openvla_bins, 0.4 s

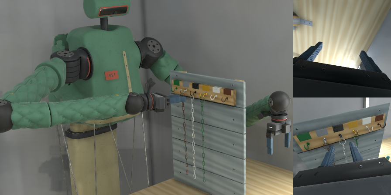R 135 3 1998, 92 -10 39, 40 15 -90, 42. L 569 218 2104, 5 97 23, 77 -19 60, 110. Camera 1708, -5 -97 -23

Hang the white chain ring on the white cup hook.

132 130 134 138 136 129 90 128 128 128 128 128 128 255
